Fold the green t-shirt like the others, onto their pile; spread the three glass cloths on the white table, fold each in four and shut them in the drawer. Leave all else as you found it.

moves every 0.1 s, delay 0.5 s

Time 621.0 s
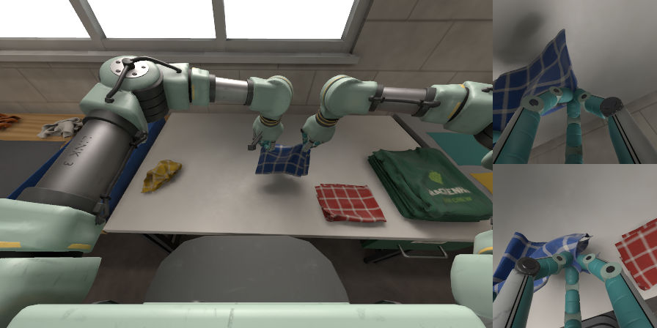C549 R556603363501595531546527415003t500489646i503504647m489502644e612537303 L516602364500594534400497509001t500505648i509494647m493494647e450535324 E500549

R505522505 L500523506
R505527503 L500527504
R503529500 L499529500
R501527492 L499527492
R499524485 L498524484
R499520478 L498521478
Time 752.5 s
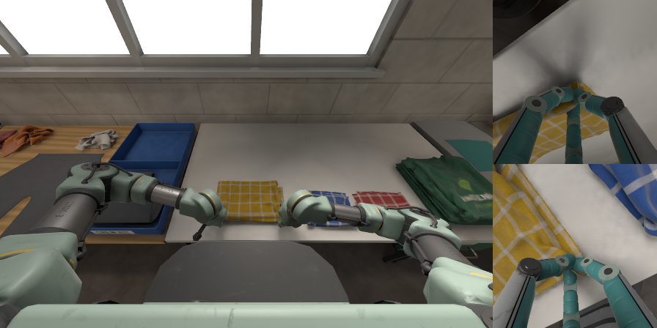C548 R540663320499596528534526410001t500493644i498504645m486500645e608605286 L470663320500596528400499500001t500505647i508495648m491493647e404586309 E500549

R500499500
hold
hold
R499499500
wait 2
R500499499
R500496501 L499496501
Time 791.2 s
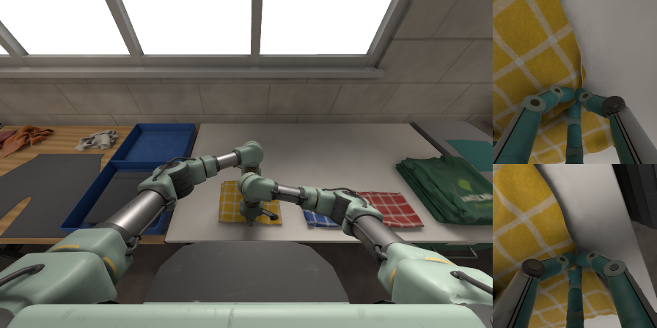C548 R504666320499600499413499451003t500492647i507506647m491506647e572610303 L505666360500600504502496600002t500507648i509495647m491494647e449593316 E500549

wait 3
R500497499 L499497498
R500493498 L499492498
R500486498e499494505 L499486499
R500480498e500490508 L500479500
R499476498e500487510 L500476500
R500475498e500485512 L500474499
R500475497e500484512 L500474500
R500475498e500483512 L500475500
R500478498e500485510 L500479500
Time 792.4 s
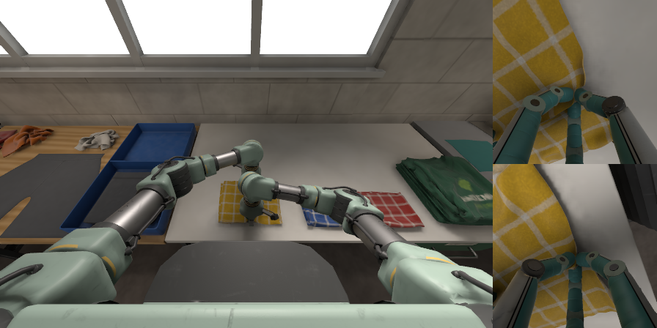C549 R504663320500600499413499451003t500492647i507506647m491506647e573609304 L505663359500600504502496600002t500507648i509495647m492494647e448592316 E500549

R500483498 L500482500
R500489498 L499489499
hold
hold
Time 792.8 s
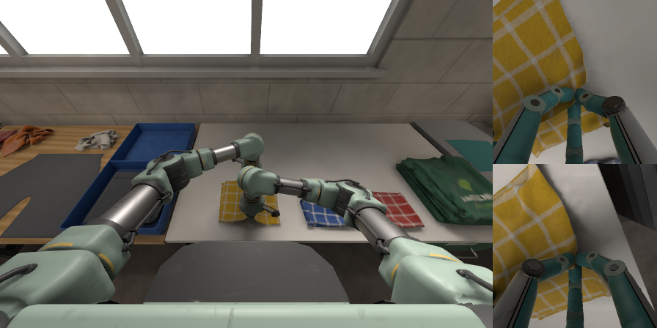C549 R505657320500600499413499451003t500492647i507506647m491506647e573605307 L505656360500600504502496600002t500507648i509495647m492494647e447589318 E500549

hold
hold
hold
R499492499 L500491499
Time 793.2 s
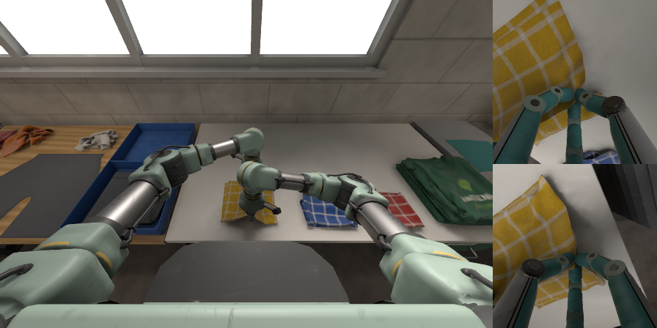C549 R505652319499600499413499451003t500492647i507506647m491506647e574600309 L505652360500600503502497600002t500507648i509495647m492494647e446585319 E500549

R499484499 L500484499
R499473499 L500473499
R500465498 L499465498
R500460498e500468516 L499459499
R500458498e499466516 L500457499
R500458498e498466515 L500457499500499500500
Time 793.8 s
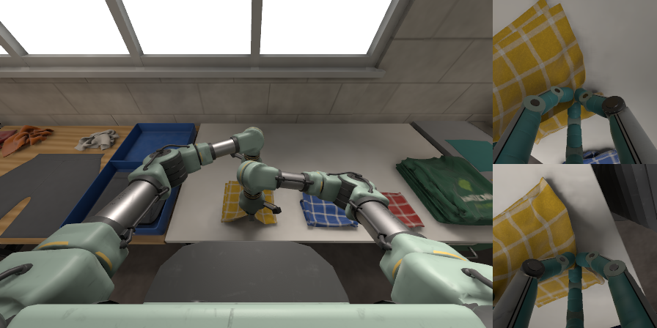C549 R504651319500600499413499451003t500492647i507506647m491506647e574600310 L505650360500600503502497600002t500507648i509495647m492494647e446585319 E500549

R500460499500498499500e498466514 L499460500500498500500
R503470502502494498500e499476509 L498470502502494498500
R507482506504490497500e501484505 L496482506503491496500
R513491510506487496500e506495500 L494491510504487494500
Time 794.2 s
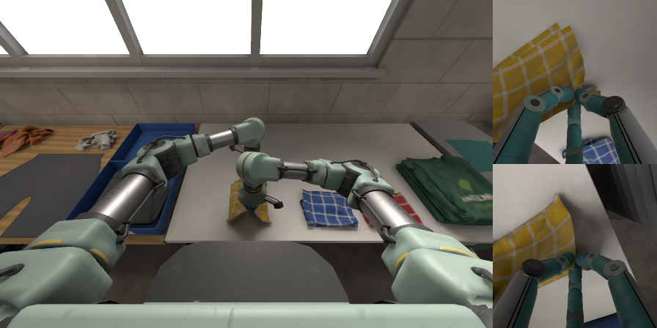C549 R505640319499600500413499451003t500492647i507506647m491506647e574592314 L505640360500600504502496600002t500507648i509495647m492494647e444579321 E500549

R518496514506485496500e511500497 L493496513504486494500
R520496517507485496500 L492497514504485494500
R520497518507485496500 L492497514505485494500
R519497517507485495500 L492496513505485493500
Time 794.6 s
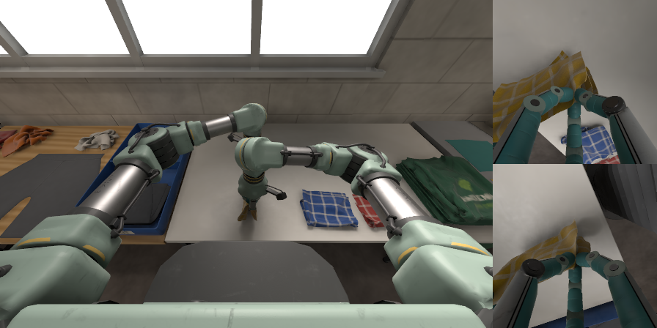C549 R505629320501600501414501448003t500492647i507506647m491505647e574581319 L505628361501600505498495600002t500507648i509495647m492494647e443571323 E500549

R518497517507484495500 L493496511505485493500
R517496517507484495500 L493496510505485493500
R517496517507484496500 L493496509505485494500m528518476
R516496518507485496500 L493497509505486494500
